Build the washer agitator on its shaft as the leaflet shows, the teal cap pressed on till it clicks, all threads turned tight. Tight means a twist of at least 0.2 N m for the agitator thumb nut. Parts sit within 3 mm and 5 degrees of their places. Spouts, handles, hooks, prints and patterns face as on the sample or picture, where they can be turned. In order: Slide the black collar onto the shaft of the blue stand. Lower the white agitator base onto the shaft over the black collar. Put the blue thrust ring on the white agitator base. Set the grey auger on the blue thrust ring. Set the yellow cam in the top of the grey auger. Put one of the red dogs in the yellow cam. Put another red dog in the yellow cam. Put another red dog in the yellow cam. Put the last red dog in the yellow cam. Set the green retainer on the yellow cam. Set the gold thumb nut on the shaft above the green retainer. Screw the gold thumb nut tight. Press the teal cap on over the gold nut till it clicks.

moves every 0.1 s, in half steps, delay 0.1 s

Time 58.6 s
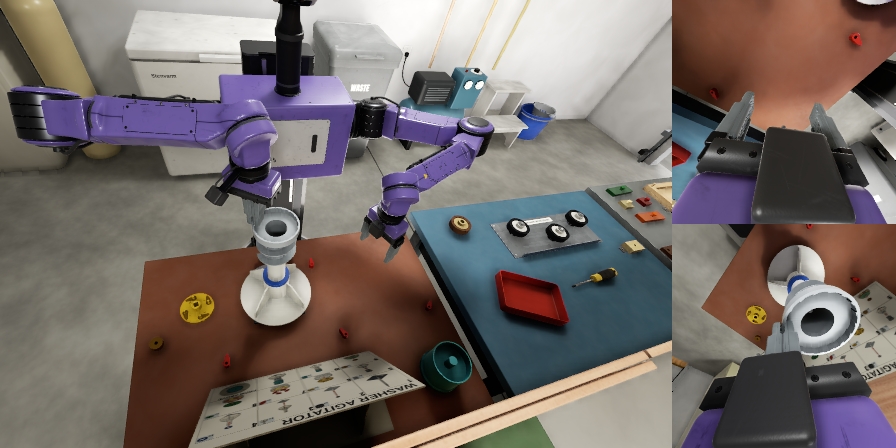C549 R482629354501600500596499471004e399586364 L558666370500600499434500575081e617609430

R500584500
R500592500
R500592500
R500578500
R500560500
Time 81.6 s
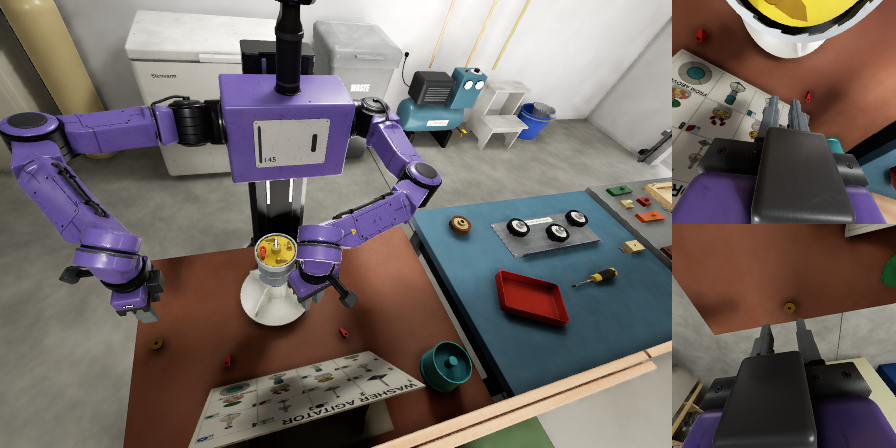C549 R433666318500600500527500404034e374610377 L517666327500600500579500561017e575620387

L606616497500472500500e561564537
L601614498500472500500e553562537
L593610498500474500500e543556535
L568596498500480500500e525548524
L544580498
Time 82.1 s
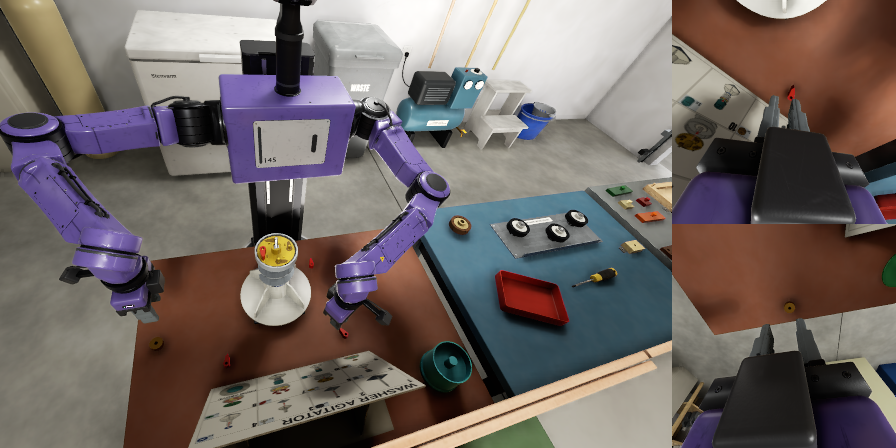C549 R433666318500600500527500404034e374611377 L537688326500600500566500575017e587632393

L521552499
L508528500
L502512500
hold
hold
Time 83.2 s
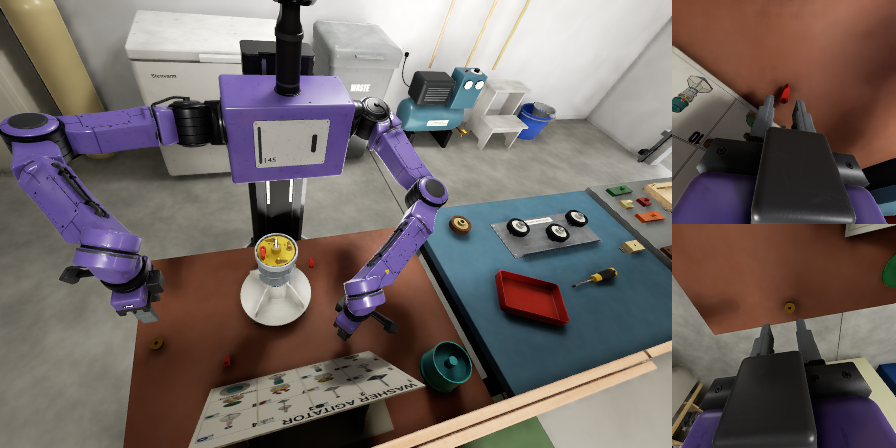C549 R433666318500600500527500404034e374611377 L543701325500600500562500578029e588637396

L500532500
hold
hold
hold
hold
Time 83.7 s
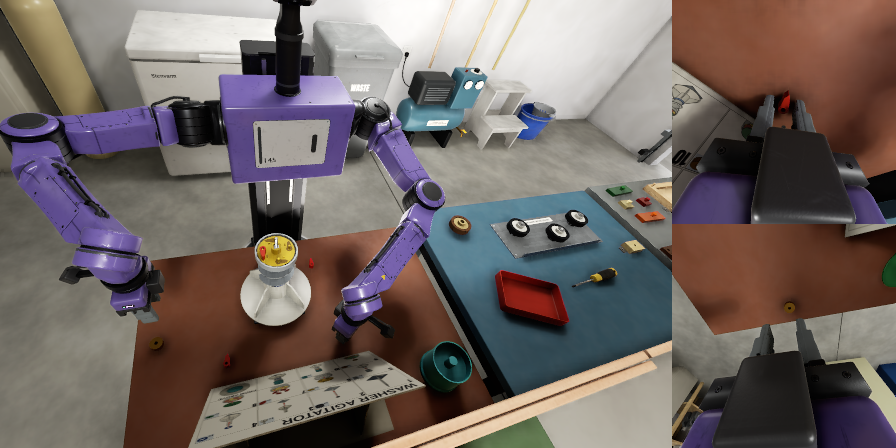C549 R433666318500600500527500404034e374611377 L543706326500600500563500578029e587640396

L500500500500500500483
hold
hold
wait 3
L497474503e504496501
L494448507500496500500e510482500
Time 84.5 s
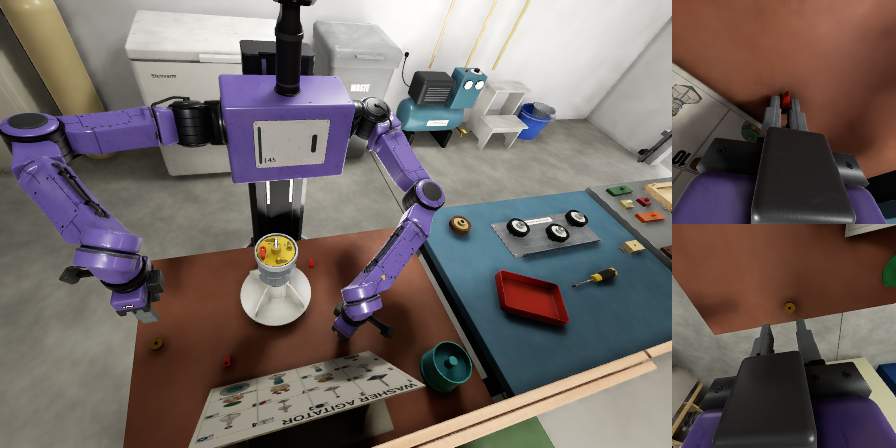C549 R433666318500600500527500404034e374611377 L543707326500600500563500578014e587640396

L482418522500488500500e520466503
L470400538500478500500e524450502
L456390555500470500500e526438502
L450386564500464500500e522434501
L446386569500460500500e516430500
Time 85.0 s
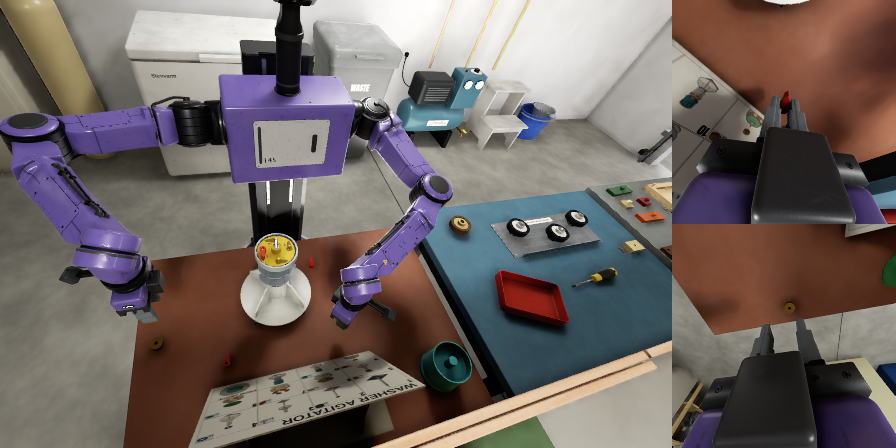C549 R433666318500600500527500404034e374611377 L539692330500600500556500583014e591633396

L446386571502458500500
L443386573502458500500
L443386573502460499500
L443386573502460499500e494408501
L443386573502460500500e485408501
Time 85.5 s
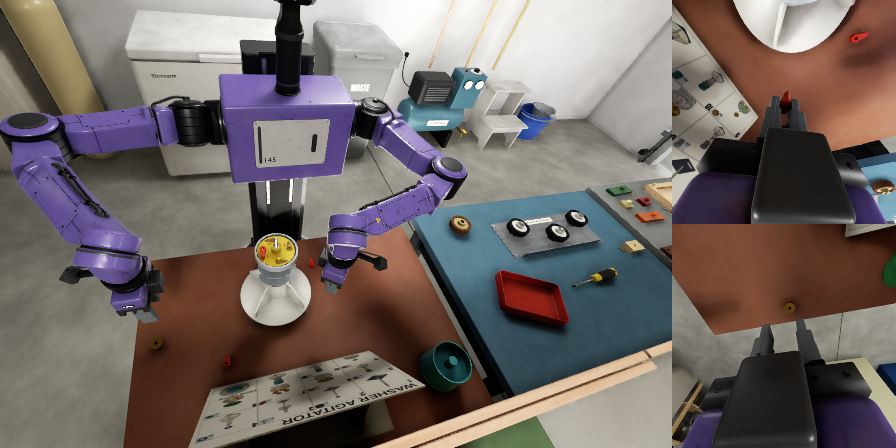C549 R433666318500600500527500404034e374611377 L528670343500600499532501595014e593618397

L442386570502458500500e481406504
L439386568502458500500e472400506
L424392558502458500500e455402499
L411398546502456500500e435402495
L393412528502456500500e413412487
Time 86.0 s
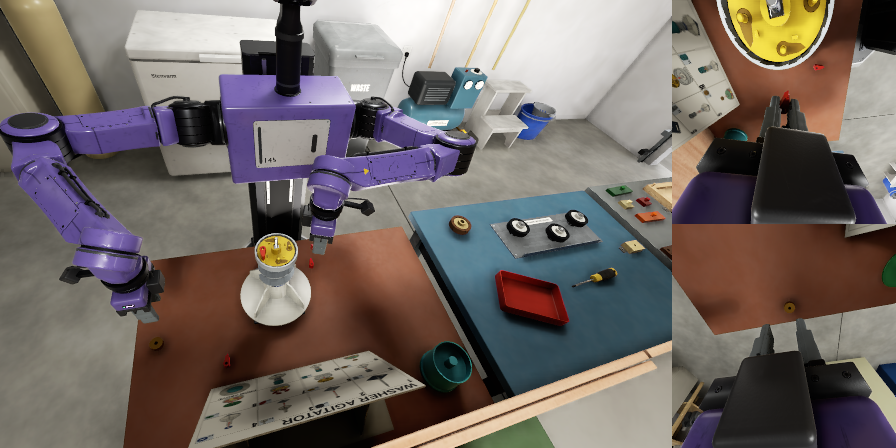C549 R433666318500600500527500404034e374611377 L517648356500600499505501600014e590600397

L382426511502458500500e397422484
L383448499500462500500e393442483
L395470493500466500500e401460483
L428506493
L460536495
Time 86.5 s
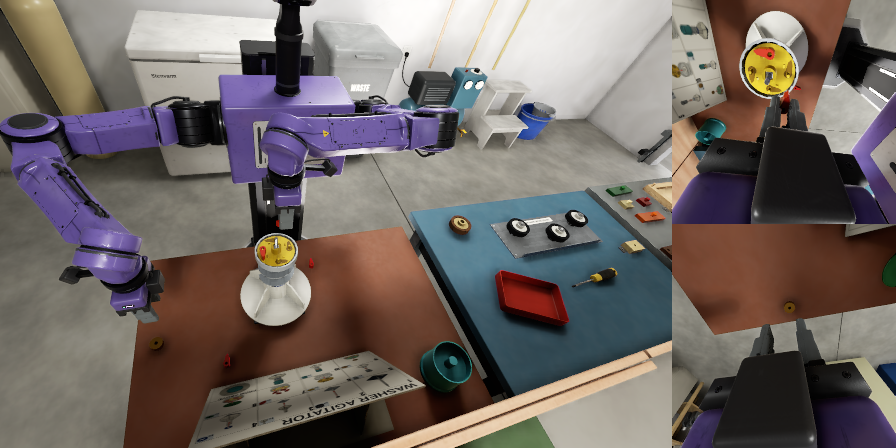C549 R433666318500600500527500404034e374611377 L495634359501600500478500597014e571585394

L484554496500494502500
L496556499500498502500
L500542500
hold
L500510500
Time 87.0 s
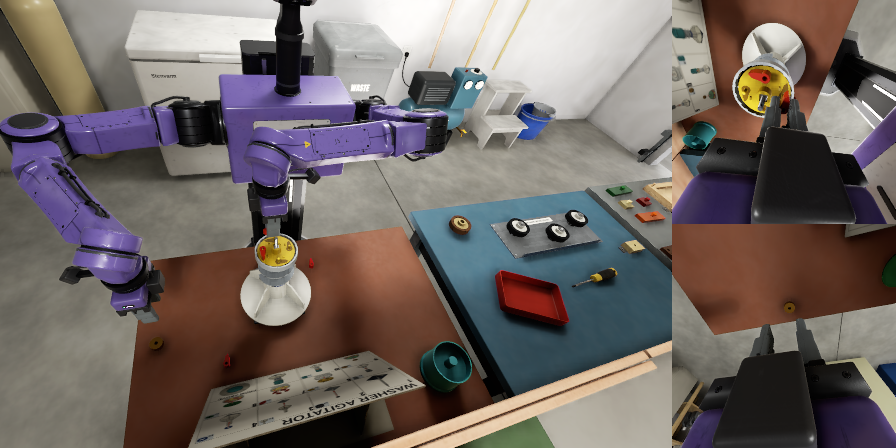C549 R433666318500600500527500404034e374611377 L490642358500600500472500596014e567587392

hold
hold
hold
hold
L500506500500498500500
L502510500500496500500e503510497
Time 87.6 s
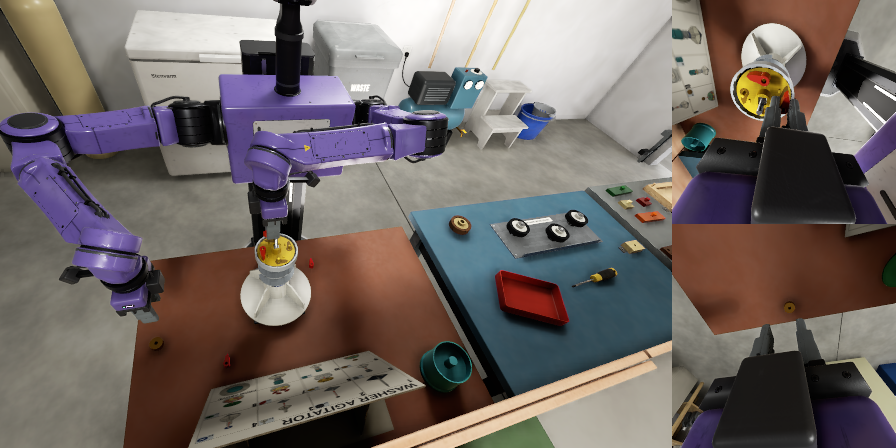C549 R433666318500600500527500404034e374611377 L490644358500600500472500596014e567588392

L502516500
L502518499
L500520500
L500520500
hold
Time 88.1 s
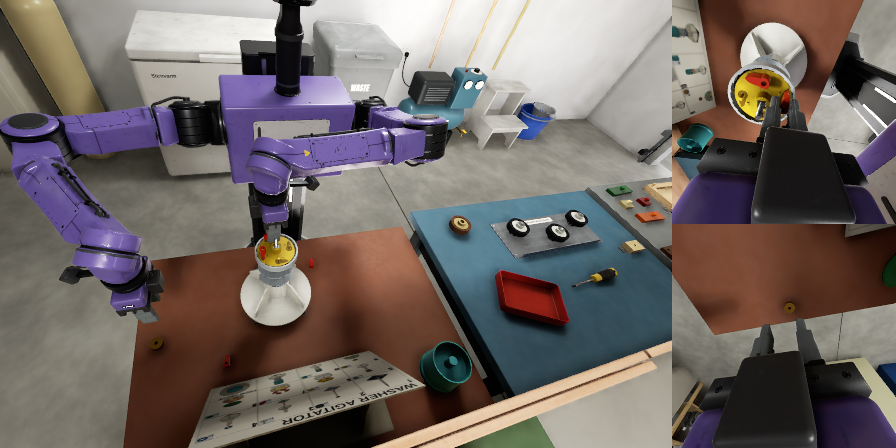C549 R433666318500600500527500404034e374611377 L490647358500600500470500596014e568590391

hold
hold
hold
L500500500500500500503
hold
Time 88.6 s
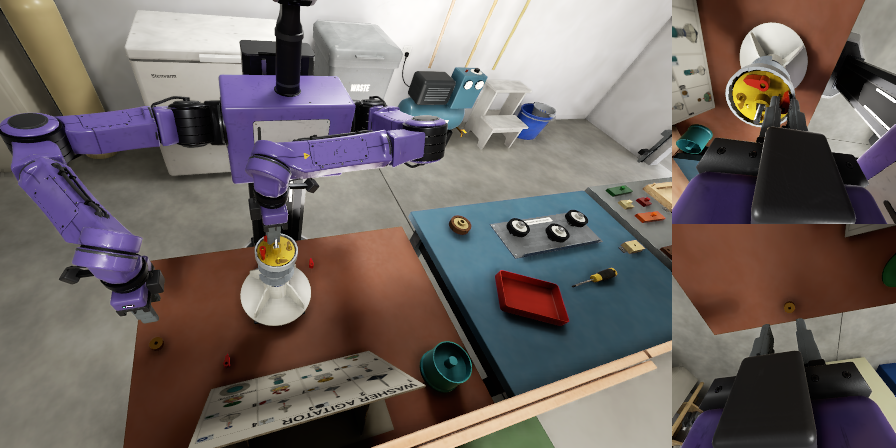C549 R433666318500600500527500404034e374611377 L490648358500600500470500596014e568591391

hold
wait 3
R507504498500510500494 L500476500
R516510494500520500500 L502450500500498500500
R525518490500532500500 L512422503e506464520
R534524488500542500500 L529418507500494500500e521462526
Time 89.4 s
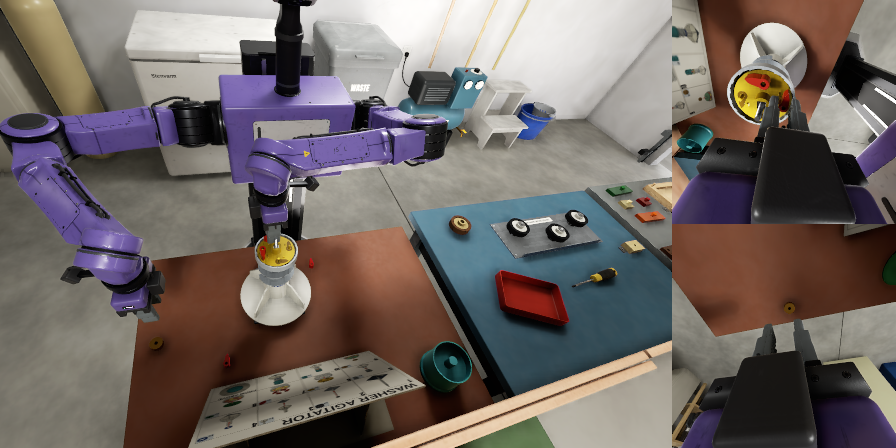C549 R433667317500600500523500403028e374611377 L490646358500600500470500595017e567589391

R538528487498548500500 L563448511500490500500e554476531
R541530485498550500500 L597490517500484500500e586494537
R541530485500550500500 L621528521500480500500e607514542
R543530486500550500500 L628550522500478500500e614528546
R543530486500552500500 L630562523500478500500e611536551
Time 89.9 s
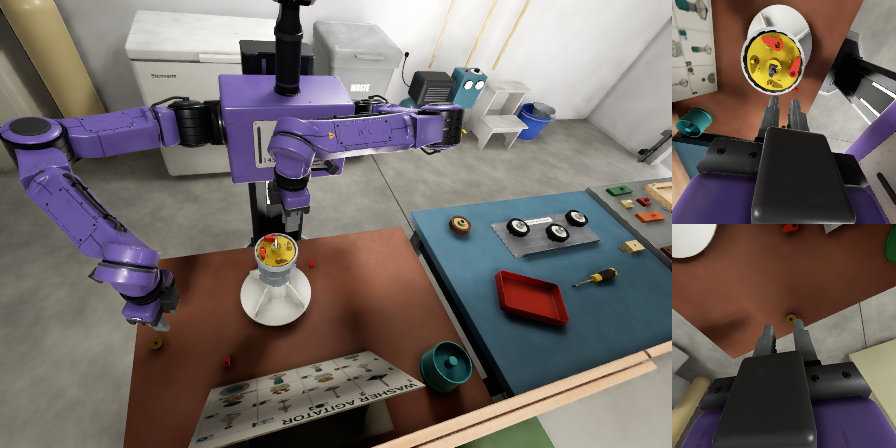C549 R440672315500600500493500400028e379609371 L502638360500600500463500593017e578585397

R540530487500552500500 L628566524500476498500e607540559
R540530487498552500500 L628568524502476499500e603542566
R539530485498550500500 L628568524502476499500e596546570
R541530485498550500500 L628568524502478500500e591550577
R541530485500550500500 L628568524500478500500e583554582
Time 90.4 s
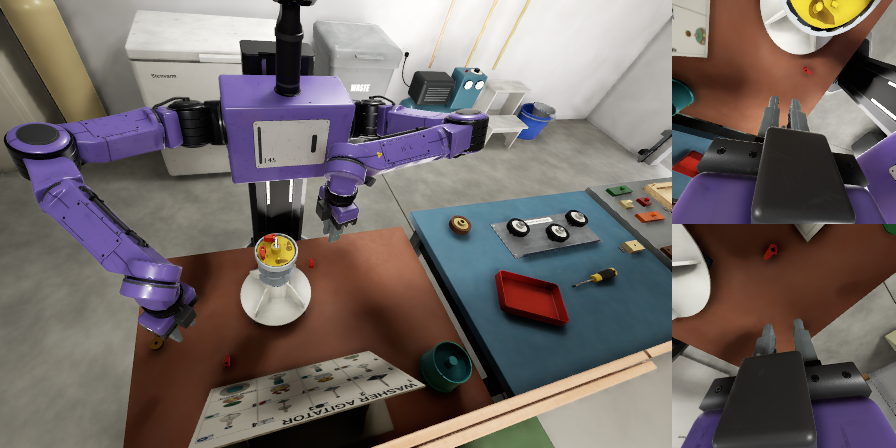C549 R448678312500600500459500409028e385608365 L527650364500600500449500586017e599593408

R541530485500552498500 L628566524500478500500e576554588
R541530485500552498500 L622562523500478498500e566554586
R539530485500552500500 L606554521500480498500e551544578
R541528485500550500500 L583542516500486498500
R541530485500550500500 L551528510500490498500
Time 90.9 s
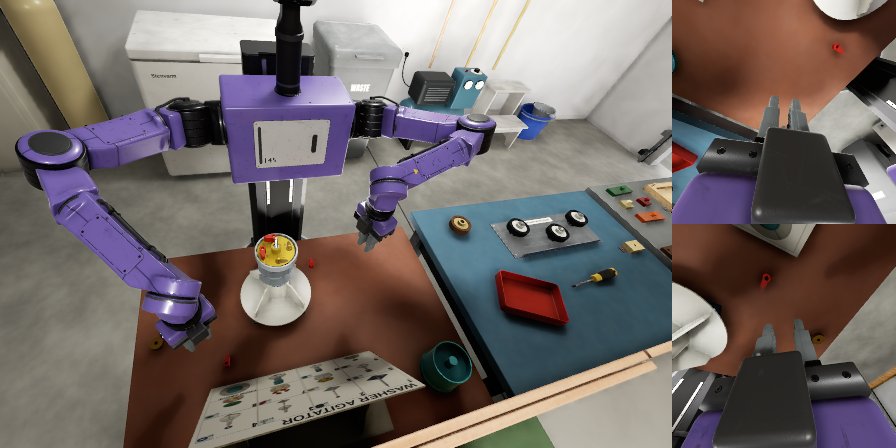C549 R455683309500600500433500426028e393607360 L550661368499600500438500579017e614603425

R541530485498550500500e541506477
R539530485498552500500 L510506502
R539530485498552500500
R539532485500550500500
R538536488500546500500
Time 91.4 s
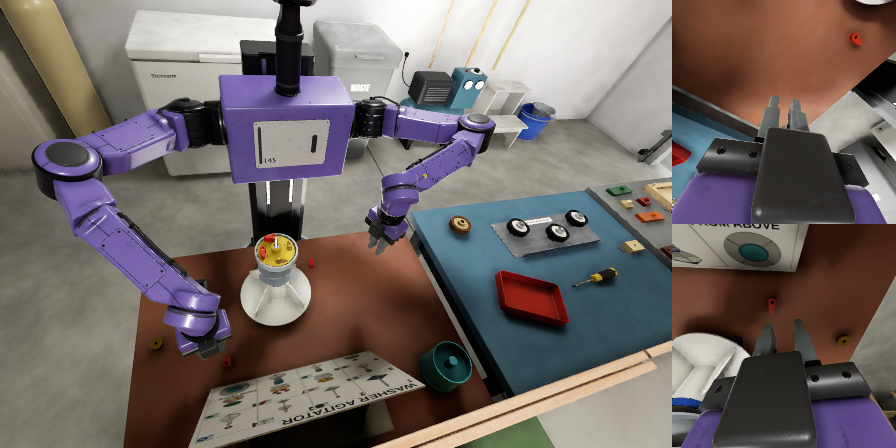C549 R463689306500600500412500453028e401608355 L558666370500600500434500575017e617606430

R529542490500536500500
R518548494499524498500
R507540496
hold
R502510499
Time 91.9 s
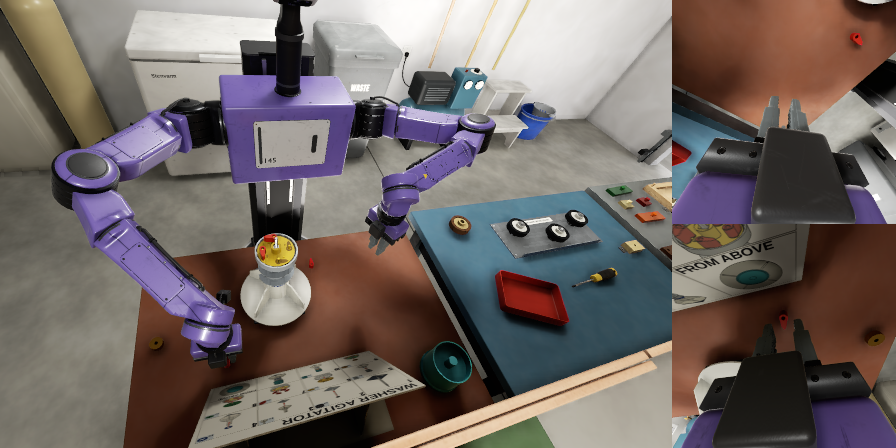C549 R469697304500600500403500477028e408610352 L558666370500600500434500575017e617606430

R502504500500500500500
hold
hold
hold
R498516501500502500500e500512498
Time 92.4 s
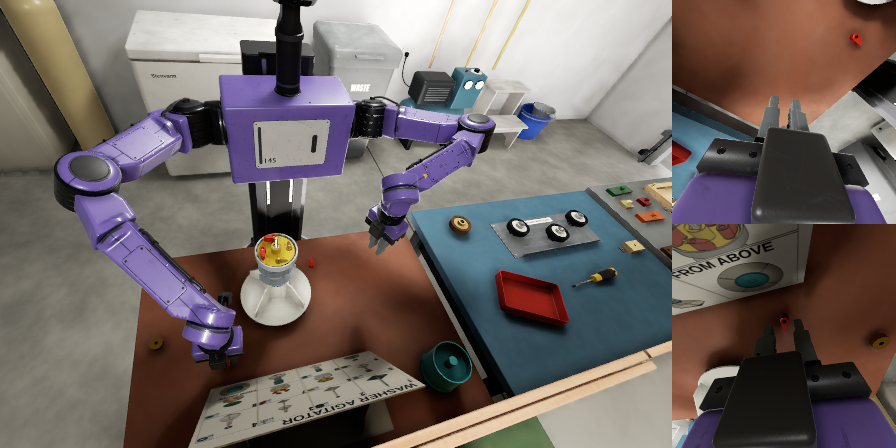C549 R469699304501600500402501478028e409610352 L558666370500600500434500575017e617606430

R499530504e503518497
R499542504500504500500e505524495
R500542502e507520496
R500532500e507518496
R500518500
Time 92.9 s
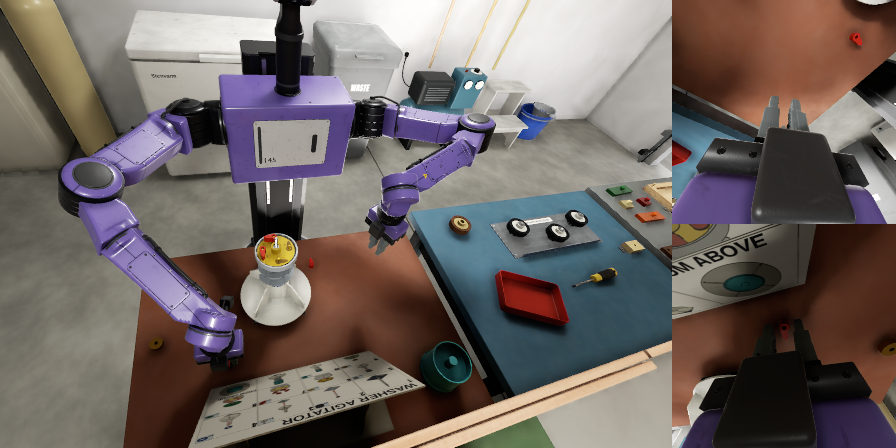C549 R469704304500600500402500480028e409613351 L558666370500600500434500575017e617606430

hold
hold
hold
R500500500500500500483
hold
hold
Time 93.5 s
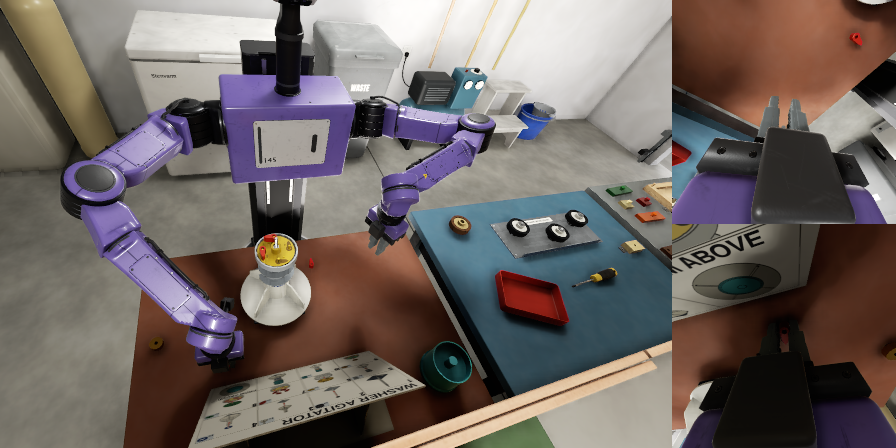C549 R469707304501600500402500480014e410615351 L558666370500600500434500575017e617606430

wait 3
R501474502
R505448503
R518414510500498500500
R534392521e498448508
R548380530e506442508
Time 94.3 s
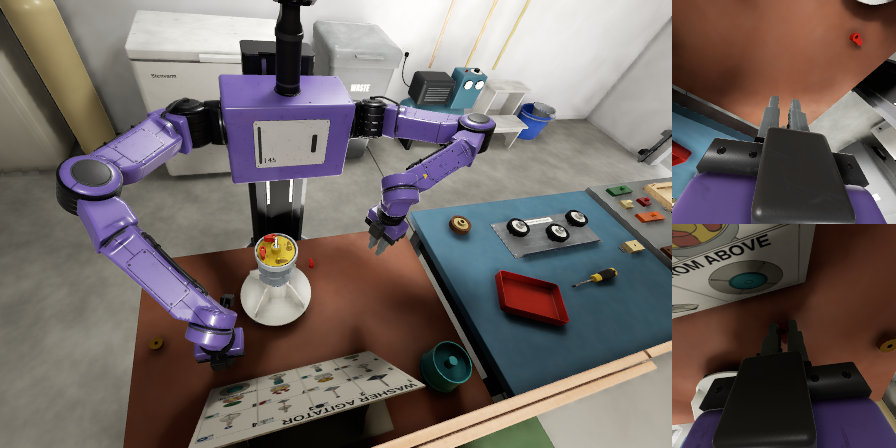C549 R470701305501600500402501480014e409611352 L558666370500600500434500575017e617606430

R555374536500496500500e510442509
R559374537e519440509
R561372537e522440509
R561372537502496500500e528438511
R561374539e534438512
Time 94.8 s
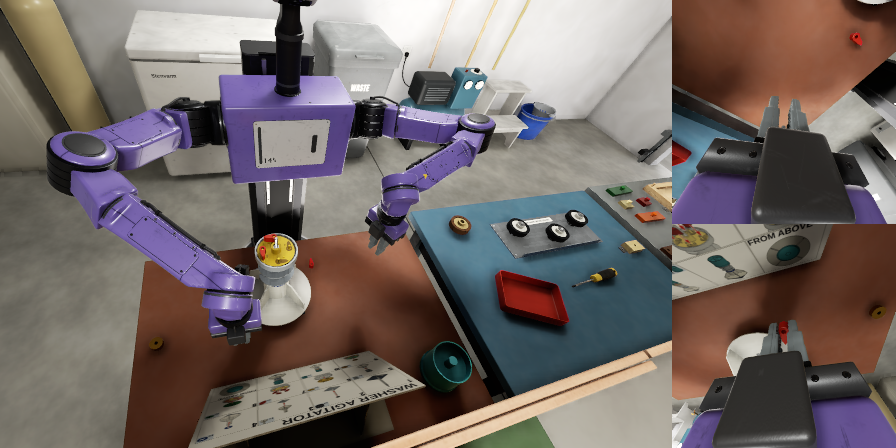C549 R480677311501600499402501478014e411600353 L558666370500600500434500575017e617606430

R560374541502496500500e536438515
R560376543500496500500e537438517
R556380557e534438521
R553386570500496500500e527440525
R544402591e515442530
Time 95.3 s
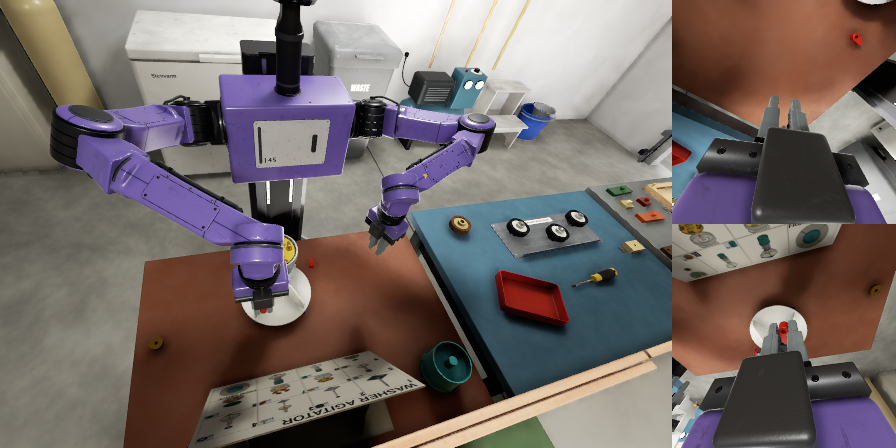C549 R492652319501600500403501476014e417587356 L558666370500600500434500575017e617606430

R536416607500496500500e506444534
R524432623500496500500e497446536
R516446629e491450537
R511464626502496500500e492458533
R508484611e494470525
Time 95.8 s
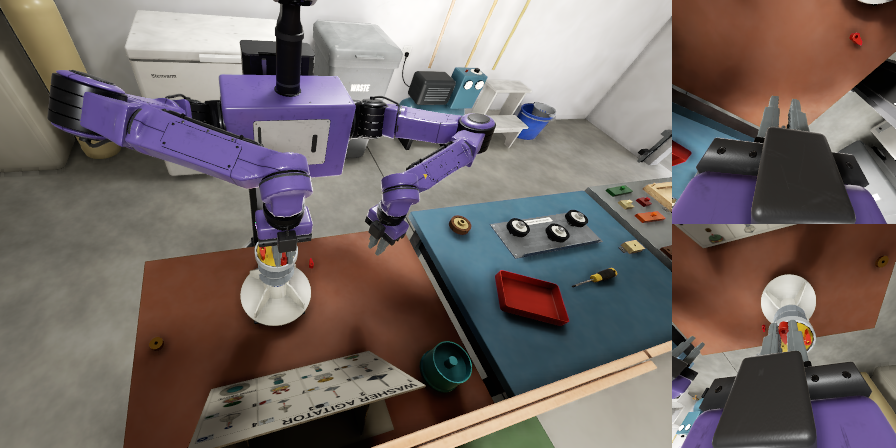C549 R499636339501600499404500473014e418576363 L558666370500600500434500575017e617606430

R506516578e497488512
R504544544e501506496
R502558517e503516486
R501558506e504520484
R500542502
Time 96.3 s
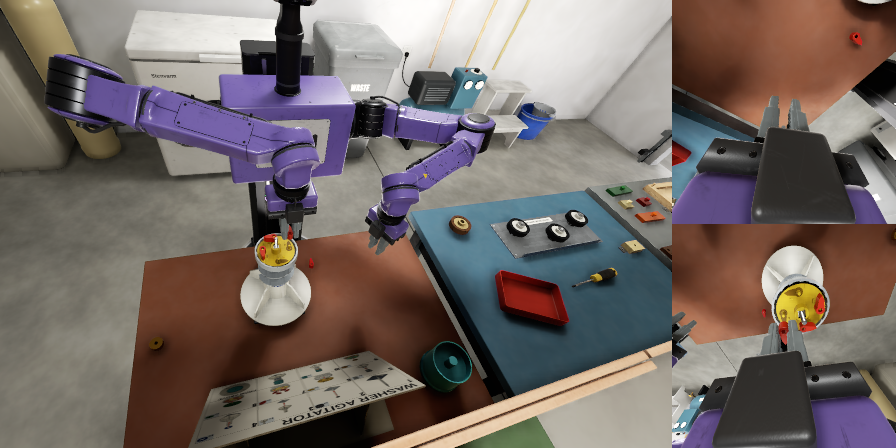C549 R500637354500600500404500472014e417574365 L558666370500600500434500575017e617606430

R500524502
R500510500
hold
hold
R500502500
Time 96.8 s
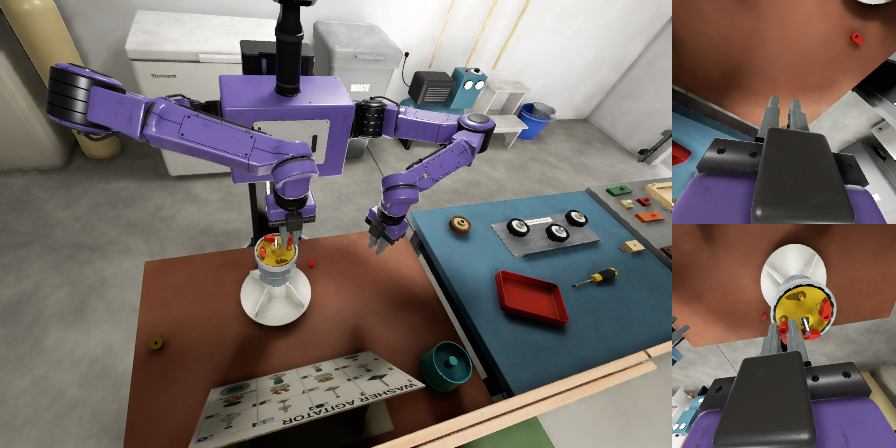C549 R500644354500600500404500472014e418576364 L558666370500600500434500575017e617606430

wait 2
R500504502500502500500
R500510502500504500500
R500514502
R500518500
R500520500
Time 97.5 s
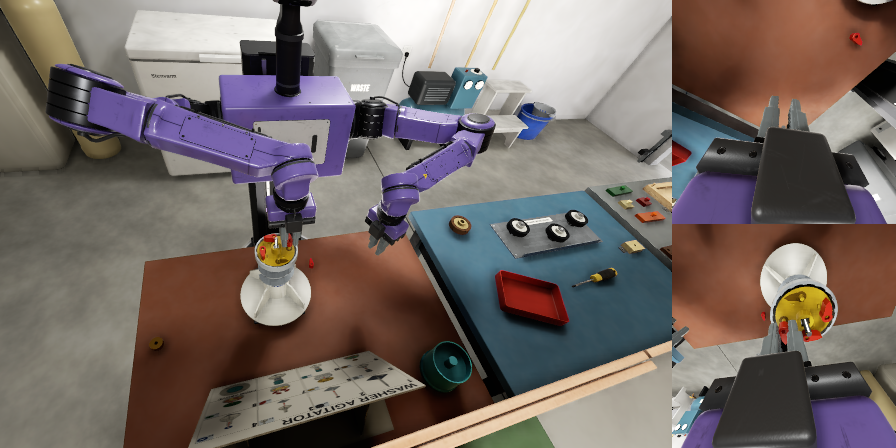C549 R500645354500600500404500473014e418576364 L558666370500600500434500575017e617606430

R500520500
R500514500
hold
hold
hold
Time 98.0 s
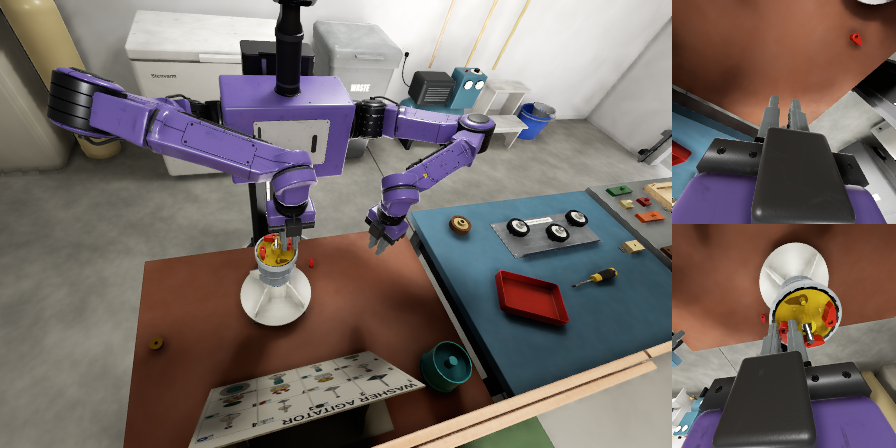C549 R500648354500600500403500474014e418577363 L558666370500600500434500575017e617606430

R500500500500500500503
hold
hold
hold
R500474500 L489506502500492500512
R496446499e493484513 L476514505500482500500
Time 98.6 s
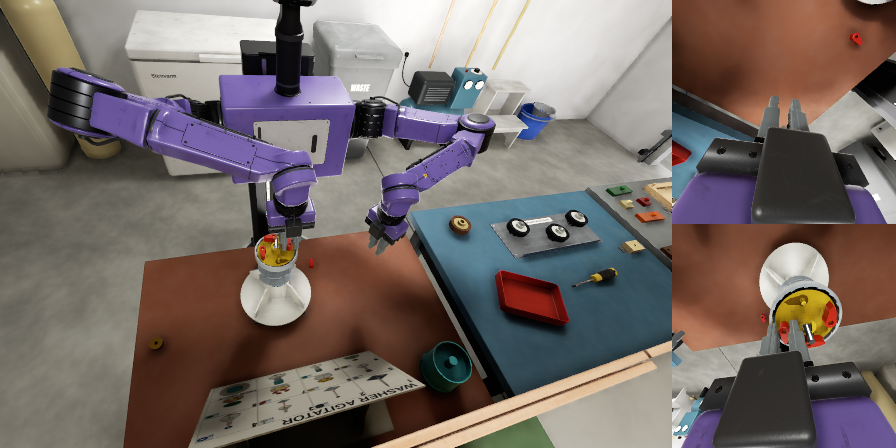C549 R500648354500600500403500474017e418577363 L558666370500600500434500575017e617606430

R488422491500496500500e483480519 L461526509500470500500
R470416478500490500500e469486517 L450532513500460500500
R441436455500482500500e448506512 L443538513500454500500
R413462432500474500500e427528505 L439540514500450502500
R395488415500468502500e416546500 L437540514500450502500
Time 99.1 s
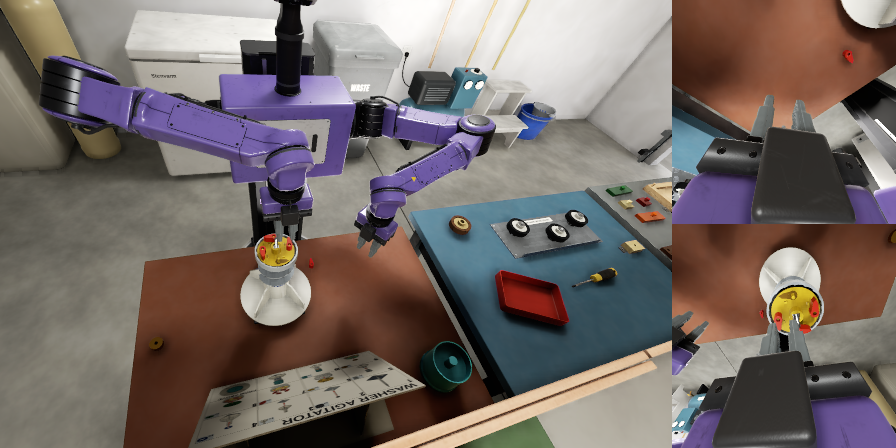C549 R497636351501600500405501470017e414574366 L551671372501600500421500561029e615605425

R386502409500464502500 L437540514500450502500
R384512409500462502500 L437540514500450500500
R384522409500460502500 L439542514500450500500e467498449
R386538411500460502500 L439542514500450500500e465500448
R388552411500460502500 L439542514500450502500e465504450
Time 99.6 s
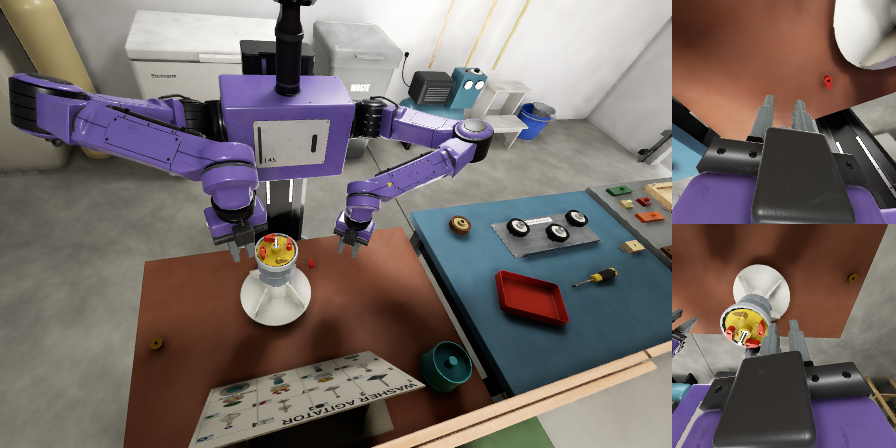C549 R476635335501600500414500449017e398584366 L539679374500600500405500531029e609603416

R393566415500462500500 L437542514500450502500e461500449
R398576420500462502500 L437540514500450502500e455500448
R403584423500462502500 L439540516500450500500e451502447
R405590426500462502500 L439540516500450500500
R407592426498464500500 L441544515500452500500
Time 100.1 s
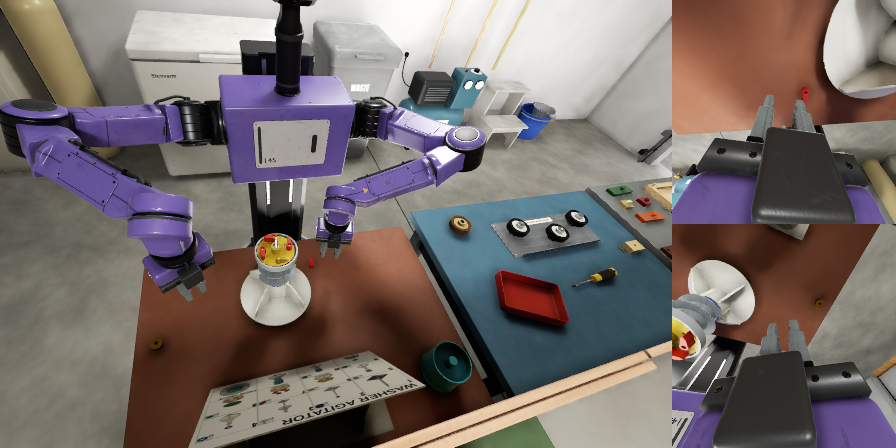C549 R455647318500600500430501428017e387597367 L527687377500600500400500498029e601604406

R410590429498464500500 L443546513500454502500
R424578441498470500500 L459550509500466502500
R439560453498476501500 L474550506500478502500e472526473
R462538470498484501500e494524499 L487540503e485526484
Le496520493
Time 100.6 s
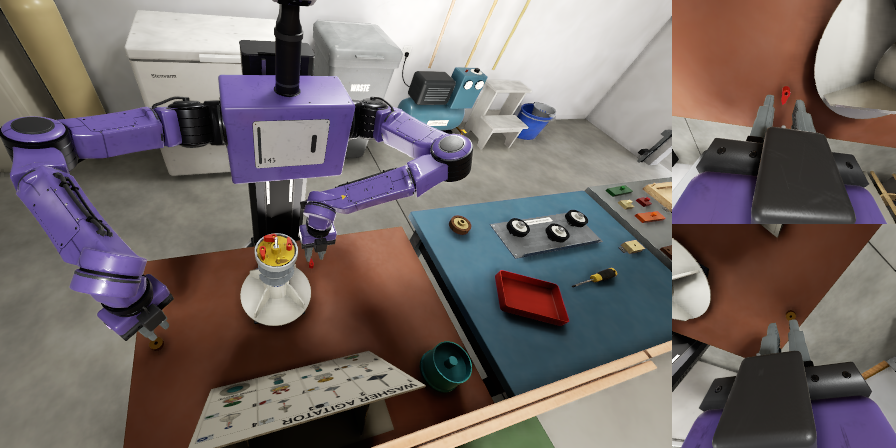C549 R440663306501600500447501415017e383606368 L518695379500600500404500472029e592605397

hold
L500504502
R500500500500500500500
R500500500
hold
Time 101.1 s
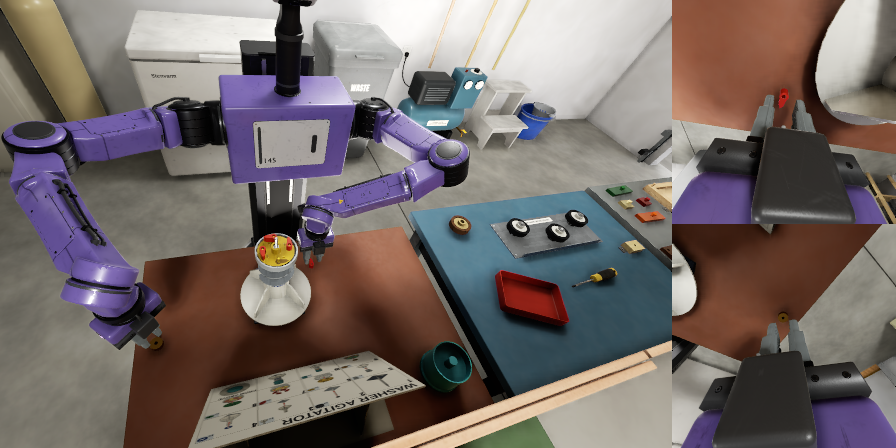C549 R437666303500600500451500413017e382608368 L517699379500600500405500469029e591608396

hold
L500514500500502500500
L500530502500504500500
L500542502
L500542502
L500532500500502500500
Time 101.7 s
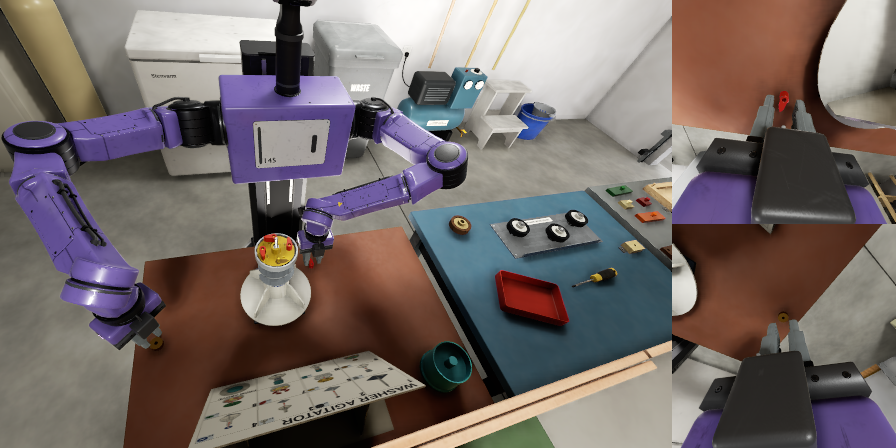C549 R437666303500600500451500413017e383608368 L517702380500600500405500470029e590610395

hold
hold
hold
hold
L500500502500500500483
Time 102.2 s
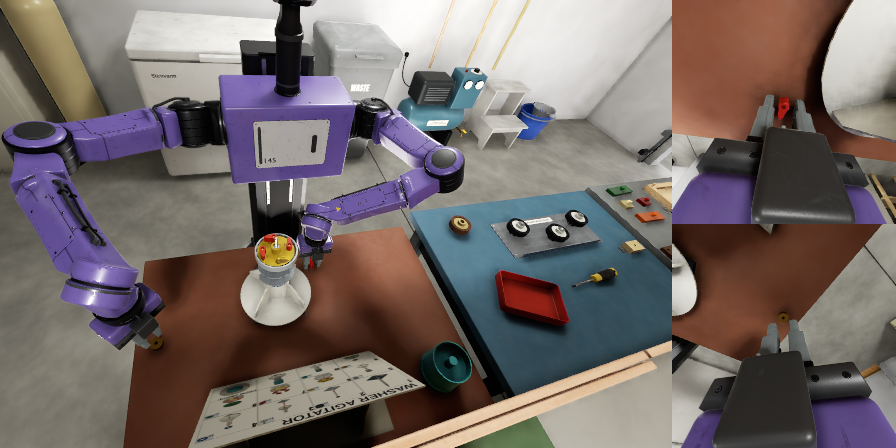C549 R437666303500600500451500413017e383608368 L517707379500600500404500471029e589612394

hold
hold
hold
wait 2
L500472498500502500500e505488505
L500444498500506500500e508472510
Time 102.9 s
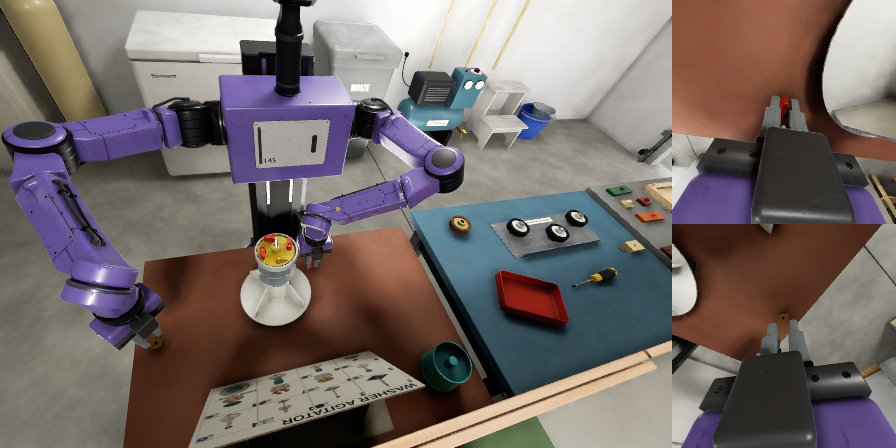C549 R437666303500600500451500413017e383608368 L517707380500600500404500471014e589612394

L498414493500520500500e511458515
L495398488500534500500e508452516
L492394484500544500500e505454515
L490394483500550500500e503456515
L488396481500552500500e503456515
